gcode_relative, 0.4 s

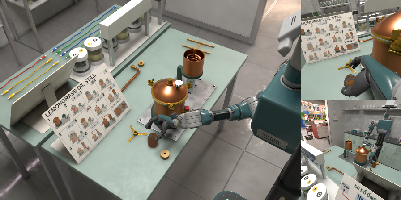R 520 121 83, 31 63 -71, 90 -44 0, 69, tips 15 5 125, 24 88 126, 6 89 126, -10 40 66, -21 39 59. Base. Camera -18 828 1250, 42 -54 -73, -80 -61 -1

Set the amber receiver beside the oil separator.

G91 G1 X-3.9 Y-1.0 Z-18.3 A0.0 B0.0 C0.0 S68.7
